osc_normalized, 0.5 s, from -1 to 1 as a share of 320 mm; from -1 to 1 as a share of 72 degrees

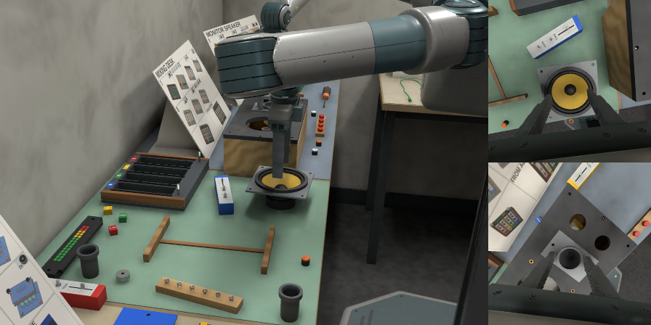R 557 -142 924, 0 0 -100, -76 -65 0, 67. L 426 196 886, 0 0 -100, 11 -99 0, 78. Base. Camera 97 1354 1451, 31 -85 -42, -94 -35 1

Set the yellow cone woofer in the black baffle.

[-0.001, -0.001, 0.018, 0.000, 0.000, 0.000, -0.04, 0.001, 0.001, -0.005, 0.000, 0.000, 0.000, -0.22, 0.000, 0.000, 0.000]
